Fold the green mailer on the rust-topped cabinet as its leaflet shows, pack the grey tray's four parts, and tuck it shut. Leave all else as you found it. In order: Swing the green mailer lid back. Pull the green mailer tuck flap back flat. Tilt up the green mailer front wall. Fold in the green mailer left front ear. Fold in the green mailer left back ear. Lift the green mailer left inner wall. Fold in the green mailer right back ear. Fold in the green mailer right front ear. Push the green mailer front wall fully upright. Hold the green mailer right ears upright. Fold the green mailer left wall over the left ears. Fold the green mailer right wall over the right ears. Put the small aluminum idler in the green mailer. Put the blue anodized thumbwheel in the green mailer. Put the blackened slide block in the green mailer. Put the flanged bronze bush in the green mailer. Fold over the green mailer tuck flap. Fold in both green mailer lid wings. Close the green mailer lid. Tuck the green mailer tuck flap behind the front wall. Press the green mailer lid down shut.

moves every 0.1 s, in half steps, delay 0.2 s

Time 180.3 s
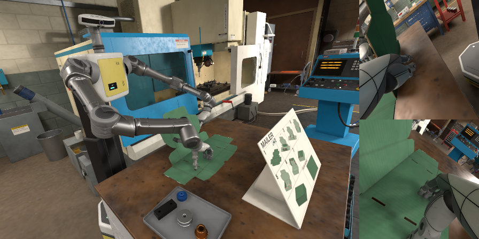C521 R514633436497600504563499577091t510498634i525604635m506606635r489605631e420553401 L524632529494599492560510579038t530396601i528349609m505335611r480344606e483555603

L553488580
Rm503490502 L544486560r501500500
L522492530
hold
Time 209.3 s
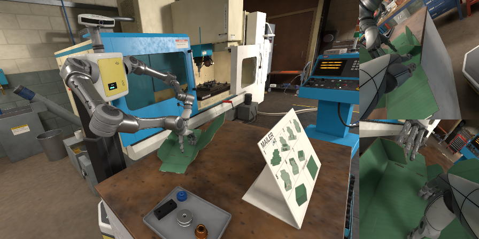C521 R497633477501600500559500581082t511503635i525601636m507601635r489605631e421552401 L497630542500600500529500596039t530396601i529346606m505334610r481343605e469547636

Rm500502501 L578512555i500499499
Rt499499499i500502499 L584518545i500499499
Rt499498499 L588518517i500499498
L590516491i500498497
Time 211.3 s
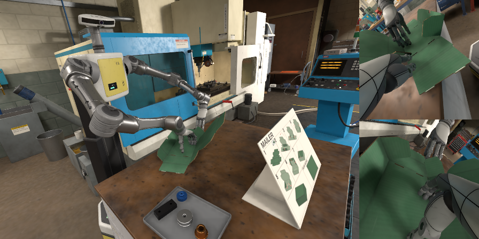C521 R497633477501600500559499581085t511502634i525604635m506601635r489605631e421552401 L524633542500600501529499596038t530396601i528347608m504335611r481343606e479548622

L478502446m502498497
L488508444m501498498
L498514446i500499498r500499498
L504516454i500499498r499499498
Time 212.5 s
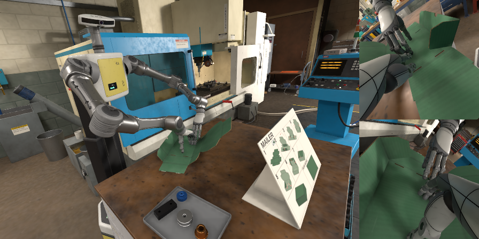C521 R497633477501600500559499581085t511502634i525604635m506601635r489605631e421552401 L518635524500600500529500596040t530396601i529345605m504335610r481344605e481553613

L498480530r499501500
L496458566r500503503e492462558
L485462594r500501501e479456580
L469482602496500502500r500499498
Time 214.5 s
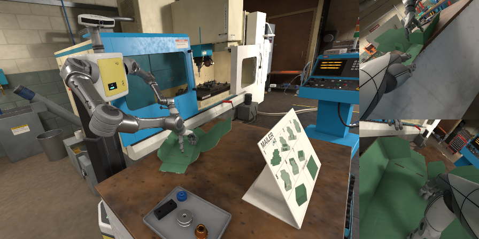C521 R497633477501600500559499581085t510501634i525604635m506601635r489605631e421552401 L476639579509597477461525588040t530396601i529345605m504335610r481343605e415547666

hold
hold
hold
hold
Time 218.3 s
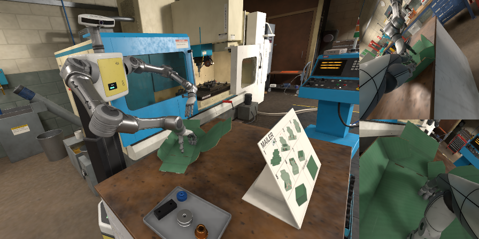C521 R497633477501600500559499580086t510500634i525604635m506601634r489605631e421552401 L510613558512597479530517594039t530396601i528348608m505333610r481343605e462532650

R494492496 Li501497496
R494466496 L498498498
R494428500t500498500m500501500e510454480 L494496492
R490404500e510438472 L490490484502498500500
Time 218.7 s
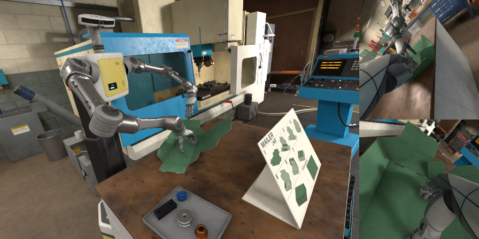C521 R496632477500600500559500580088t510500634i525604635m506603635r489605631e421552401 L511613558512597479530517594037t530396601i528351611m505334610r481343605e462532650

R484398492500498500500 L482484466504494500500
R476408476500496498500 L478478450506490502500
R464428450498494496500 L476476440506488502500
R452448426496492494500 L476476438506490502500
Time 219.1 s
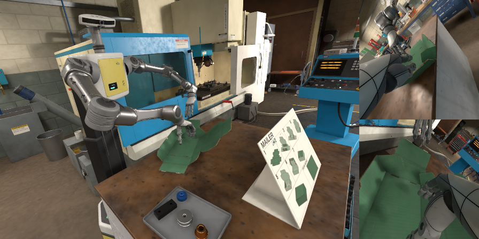C521 R495615477501600499559500581090t510498634i525604635m506604635r489605631e421542395 L509612555512597481528515595038t530396601i529349609m505334610r481343605e463531650

R445456416496490492500 L474474438506490502500
R445460412496490494500 L474474438506490502500
R457482408500488498500 L474474440506490500500
R471506402504484502500 L474478442506490500500
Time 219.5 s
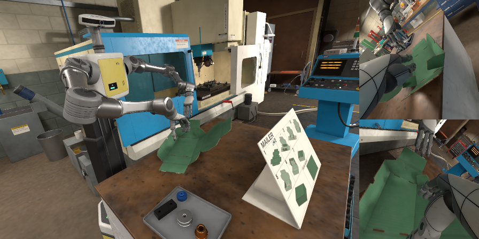C521 R487603463506600497555499584090t510498634i525604635m506604635r489605631e410530383 L505607543511599487520511597038t530396601i529349609m505334610r481343605e467531646

R483524396504482504500 L478478440506488502500
R487530394506482504500 L478476440504488502500
R487532394506482504500 L476476440504490502500
R485530396506482504500 L474476442506490502500
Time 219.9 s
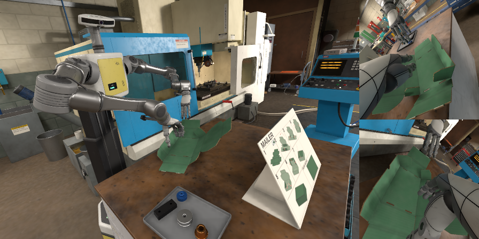C521 R480603443507600499545498589090t510498634i525604635m506604635r489605631e400517376 L501602530510599493512506599038t530396601i529349609m505334610r481343605e471537639

R485530396506480506500 L474474442506490502500
R487528404506482506500 L476476446506490502500
R492518442504488504500 L486486466
R496506480 L494494488
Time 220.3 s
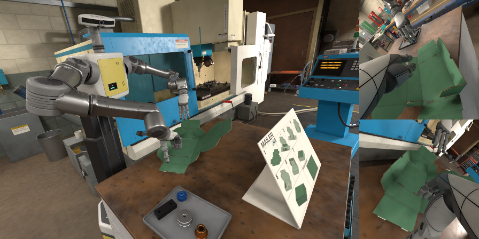C521 R477610421504600505533494594090t510498634i525604635m506604635r489605631e395520375 L496597518509600498504502600038t530396601i529349609m505334610r481343605e476543630

hold
R498496504
hold
hold
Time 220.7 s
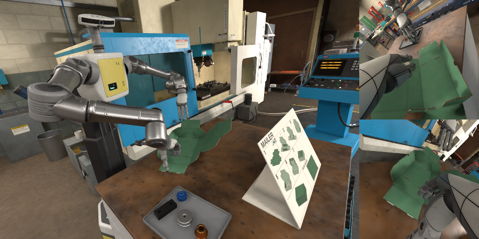C521 R477612414502600507528493596090t510498634i525604635m506604635r489605631e395523375 L494595513508600500502500600038t530396601i529349609m505334610r481343605e478545625

L498500502
hold
L498500504
hold
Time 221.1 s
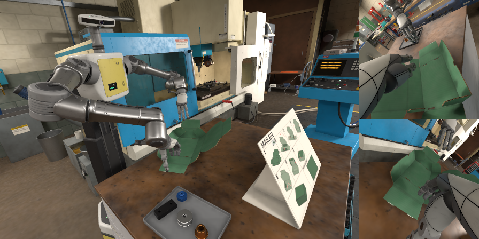C521 R477612414502600507528493596090t510498634i525604635m506604635r489605631e395523375 L494595513508600499502500600038t530396601i529349609m505334610r481343605e478545625

hold
hold
Lt499502503i500498498m500501501
Lt495522519i499507507m500508507r501502502
Lt487558533i498518515m501524517r503513511
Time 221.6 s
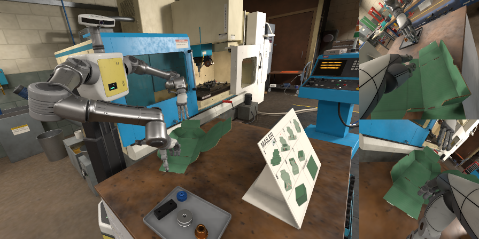C521 R477612414502600507528493596090t510498634i525604635m506604635r489605631e395523375 L494596513508600499502500600038t530396602i529348609m505334610r481343605e478545626

Lt482592529i497534524m502537520r505520516
Lt485589511i497526516m502535514r506528517
Lt491557498m501524507r505522512
Lt496526495i499509504m500515503r503517507
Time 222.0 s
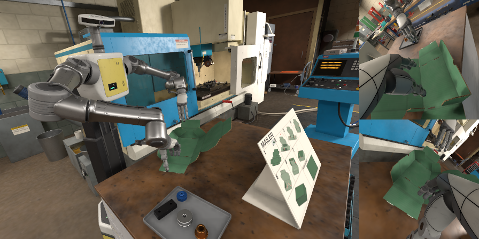C521 R477612414502600507528493596090t510498634i525604635m506604635r489605631e395523375 L494596513508600499502500600082t515469638i526374629m506367631r485360620e478545626

Lt499509498r501513505
hold
Rt500503501i500503499m500501500 Lm500501500
Rt504527503i501515496m500510500r500504499 Lr500501500
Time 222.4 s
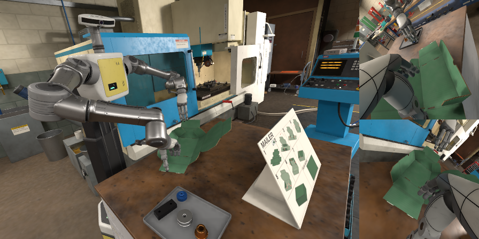C521 R477612414502600507528493596090t510498634i525604635m506604635r489605631e395523375 L494596513508600499502500600104t509510633i525387635m507387636r489383630e478545626

Rt510561497i502529488m500528497r498516497
Rt516584479i503538478m499549483r495537487
Rt516578464i503533475m498542481r493541479
Rt510547470m499528481r495529480
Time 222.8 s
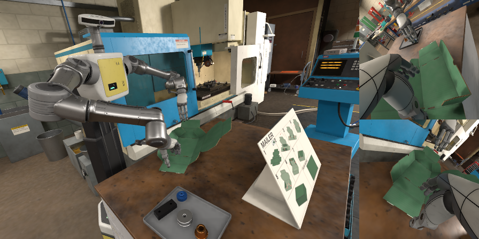C521 R477612414502600507528493596076t514527637i526621630m506617635r488611630e395523375 L494596513508600499502500600104t509510633i525388635m507388636r489387631e478545626

Ri501508492m499512489r497514488
Rt502506493i500503497m500506494r499506494
hold
R502502498t500501499 L496504488500496500500t501494501i500505501m500503500r500504500
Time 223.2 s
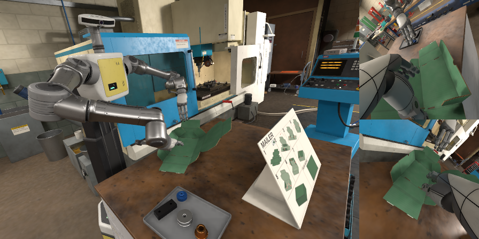C521 R477612414502600507528493596040t530603603i529654605m505664612r481656607e395523375 L494596513508600499502500600104t509510633i525388635m507388636r489387631e478545626

R506508494 L492512464500488500500t501491501i500509501m500507500r500507500
R510512490e518510508 L490520446500482500500t502489500i500511500m500509499r500510500
R510512488e518508508 L490522438500480498500t502490500i500510500m500510500r500510500
R512510488 L490522438500480498500t502490500i500509500m500510500r500510500
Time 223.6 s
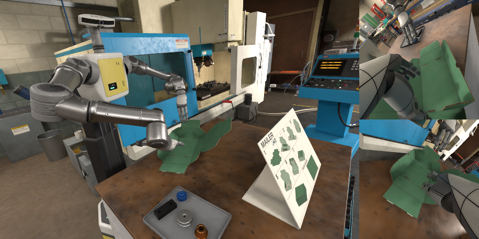C521 R478614413502600507528493596040t530605601i529655605m505666610r481656605e396524376 L494597509508600500496500600092t510503634i525396636m507393636r489393631e478549622

R510512490 L488520440500480498500t501495500i500504500m500511500r500505500
R510512492 L488524446498482498500t501495500i500503500m500505500r500505500
R510510490 L490528452498486498500t500501500i500499500m499500500r500505500
R512510490 L494540468500490498500t500492500i500504500m500501500
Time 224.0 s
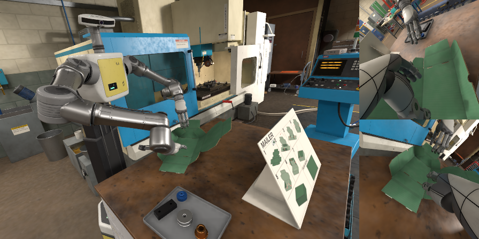C521 R480617410502600507528493596039t530605601i529655605m505666610r481656605e399526377 L492602496508600502482500598070t512492634i524405636m507406635r489403631e478560609

R512512492 L496554488t500499500i501500500r500501500
R512512492 L498564500i500499500m500501500r500501500
R512510492 L500564504t500502500i500501500m500501500
R508508494 L498550504m500501500
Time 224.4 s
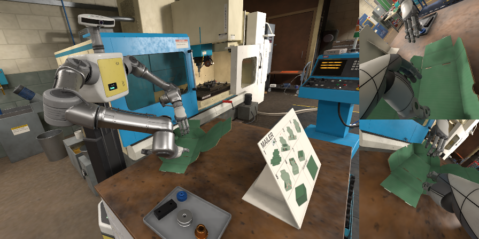C521 R483619408502600507528493596039t530605601i529655605m505666610r481656605e401529379 L491611490508600503476500597064t512488634i525407636m506407635r489407631e474568601

hold
L498504502
R498496502
hold
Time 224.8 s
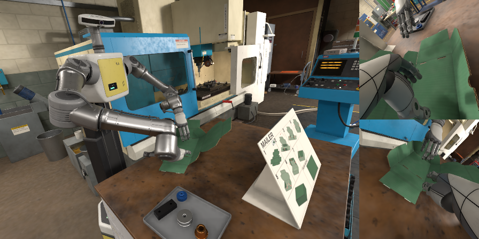C521 R485621406502600507528493596039t530605601i529655605m505666610r481656605e403531380 L491621490509600502476500597065t512490634i525408636m506408635r489408631e470573601

hold
hold
R500496504 L500496502
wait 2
R498498504 L498498504
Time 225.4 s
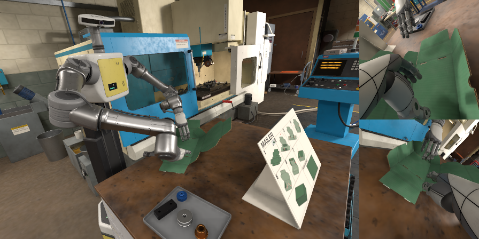C521 R485621406502600507528493596039t530605601i529655605m505666610r481656605e403531380 L491621490509600502476500597065t512490634i525408636m506408635r489408631e470573601

hold
R502500500 L498504502
R518512488496500500500 L496532502498500500500
R536526476494500502500 L492558502
R546534468492500502500e568526544 L494554502
R548534472490500502500 L498532502
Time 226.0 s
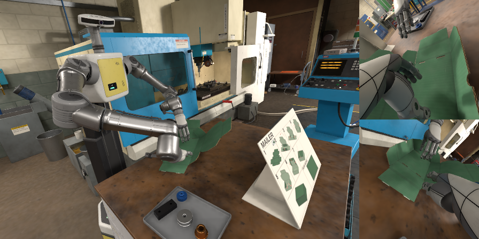C521 R487623404502600505528494596039t530605601i529655605m505666610r481656605e405532381 L491625490509600502476501597065t512490634i525408636m506408635r489408631e469574601

R546536492 L498520504
R542540516 L496518504
R540542530 L496516502
R538538538 L498516502
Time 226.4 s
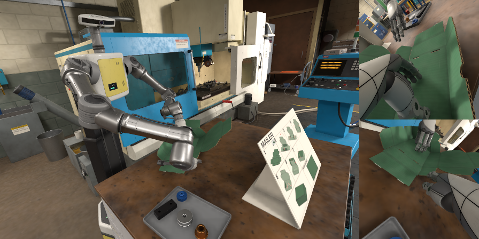C521 R498631400500600502528498596039t530605601i529655605m505666610r481656605e418538391 L491632490509600501476501597065t512490634i525408636m506408635r489408631e466577600

R524522550 L498518504
R502504560 Li501499500
R470494548e460482456
R448490532
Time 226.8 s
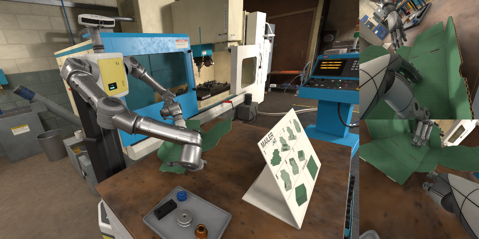C521 R504638409500600501528499596039t530605601i528655605m505666610r481656605e428545402 L491633490509600500476502597065t512490634i524409635m506408635r489408631e465578600

R440484526500500500500 Li501498500
R446480532i501500499 Li502498500
R458474540i502500499 Lt500499500
R468472548
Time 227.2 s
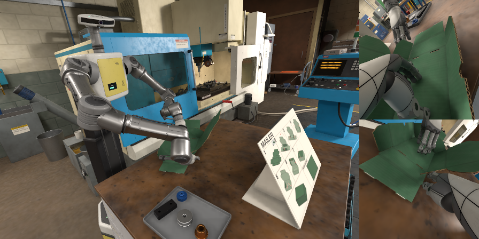C521 R494635416500600500528500596039t530605601i528655605m505666610r481656605e418540391 L491633489509600501476502597065t512490634i524410635m506408635r489408631e465578600

R480474556i502500500
R492482562i501501499e508486500 Lt500498501i502498501
R506494562i500501500e522496512
R518506558i499501500m501502497e532508522 Li502497501
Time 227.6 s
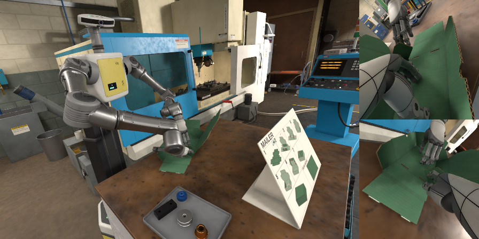C521 R488631426500600500528500596038t530605601i530654605m504664612r481656605e412535386 L491633490509600501476502597065t512490634i524409635m506408635r489408631e465578600

R528518550
R532526542
R522520524m500500501 Lt500499500
R506504504m500500501r499500499
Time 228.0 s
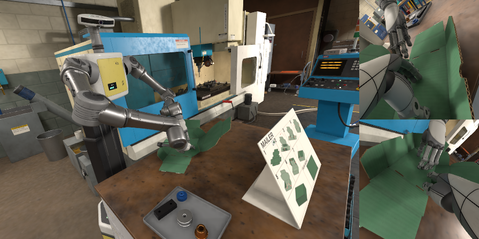C521 R492633437500600500528500596040t530605601i529655604m505666609r481656606e417535389 L491633490509600501476502597065t512490634i525409636m506408635r489408631e465578600

R482474470 Li502497500
R464450442
R457450420r499499501e446460454 Lt500499500
R455464414r500500501e450468462 Li502497500
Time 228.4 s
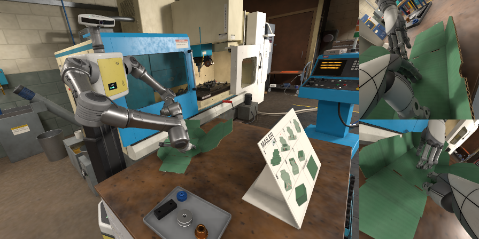C521 R493633437500600500528500596040t530605601i529655605m505666610r481657605e418537390 L491633490509600500476502597065t512490634i525409636m506408635r489408631e465578600

R444486424e448482468
R428506442e440488470 Li502496500
R414522457
R408528469
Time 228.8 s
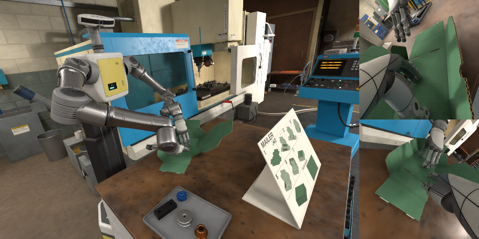C521 R483625421501600500528500596040t530605601i529655605m505666610r480657605e406530381 L491633490509600501476502597065t512490634i525409635m506408635r489408631e465578600

R402530483 Lt500499500
R402526497e440492482
R400524511e442486484
R400520521e444486486 Li503496501
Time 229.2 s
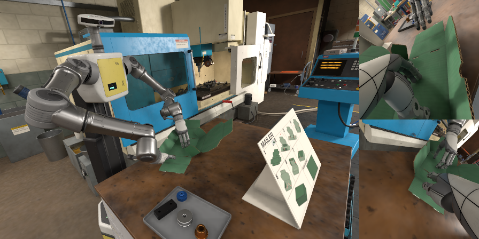C521 R462631413501600500528500596040t530605601i529655605m505666610r481656605e391529375 L491633490509600501476502597065t512490634i525409635m506408635r489408631e465578600

R406520531e452492490
R422520543e466494494
R460516568
R495510584 L498518504502502502500
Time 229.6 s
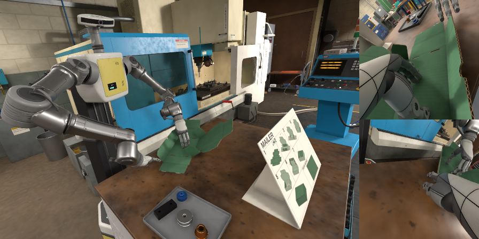C521 R441636418500600500528500596040t530605601i529655605m505666610r481656606e379525372 L491633490509600500475502597065t512490634i525409636m506408635r489408631e465578600

R510504562 Li503495500
R504500526
hold
hold
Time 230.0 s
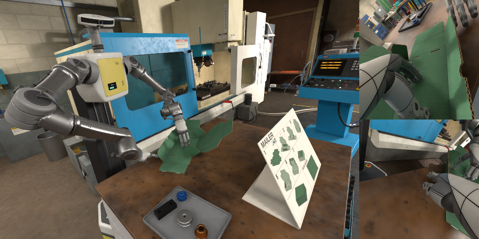C521 R439638431500600500528500596040t530605601i529655605m505666610r481656606e381528373 L491633490508600500476502597065t512490634i525409636m506408635r489408631e465578600

Li502496499
hold
R500500500 Li501496500
R500502500
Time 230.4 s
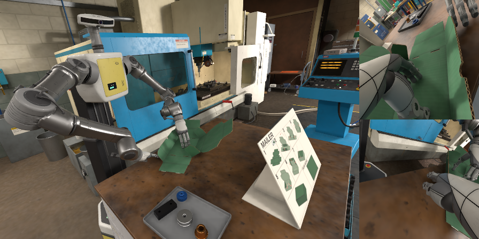C521 R439638431500600500528500596040t530605601i529655605m505666610r481656606e381528373 L491633490509600500476502597066t512490634i526408635m506408635r489408631e465578600

R500500500
hold
Li500497501
hold
R514496498 Li500498500
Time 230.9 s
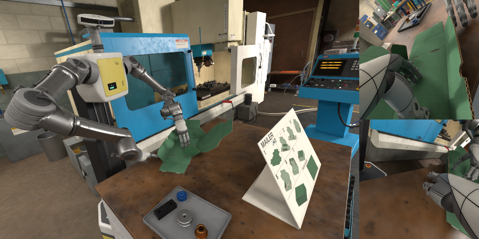C521 R439638431500600500528500596040t530605601i529655605m505666610r481656606e381528373 L491633490509600500476502597066t512490634i526408635m506408635r489408631e465577600

R538490492 Lt500498501
R556484488 Li500498500
R562480490r500500499
R562478500e542498508
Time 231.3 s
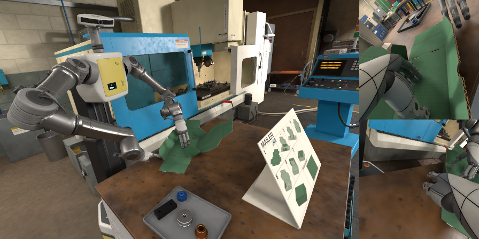C521 R442638430500600500528500596040t530605601i529655605m505666610r481656606e383528373 L490633490509600500477502597066t512490634i525408635m506408635r489408631e465577600

R560478510 Lt500499500i500499500
R558482524r498501499 Lt500495500i500503500m500502500
R552488538 Lt500491499i499506500m500503500
R540494550m499501499 Lt500488499i499507500m500503500
